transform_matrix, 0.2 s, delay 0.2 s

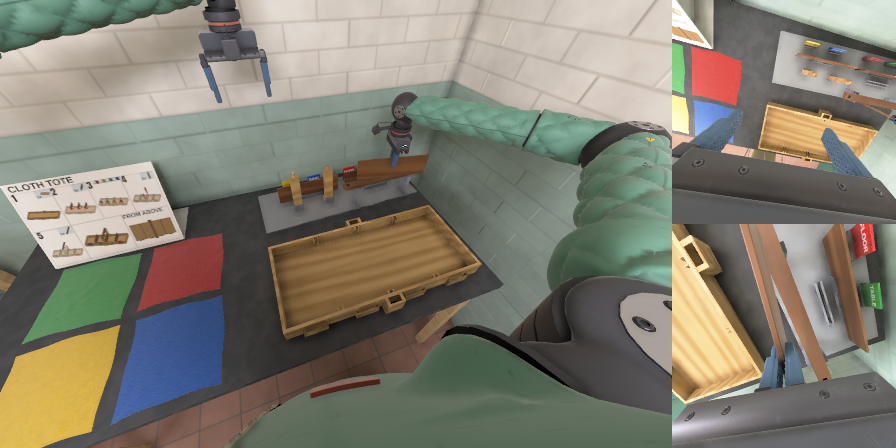R 774 -501 213, 1 0 -100, 98 -19 1, 5. L 796 -27 508, 0 0 -100, 0 -100 0, 110. Base. Head -20 48. Camera 140 -32 712, 62 -23 -75, -34 -94 0
right matrix: 0.187 0.982 0.010 0.774 0.982 -0.187 -0.003 -0.501 -0.001 0.011 -1.000 0.213; gripper: 0.005
left matrix: 1.000 0.001 -0.002 0.796 0.001 -1.000 0.002 -0.027 -0.002 -0.002 -1.000 0.508; gripper: 0.110
base: 0.000 0.000 0.000
head: -0.350 0.837

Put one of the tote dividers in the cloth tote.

right matrix: 0.324 0.946 0.005 0.701 0.946 -0.324 -0.001 -0.494 0.000 0.005 -1.000 0.211; gripper: 0.000
left matrix: 1.000 0.001 -0.002 0.796 0.001 -1.000 0.001 -0.027 -0.002 -0.001 -1.000 0.508
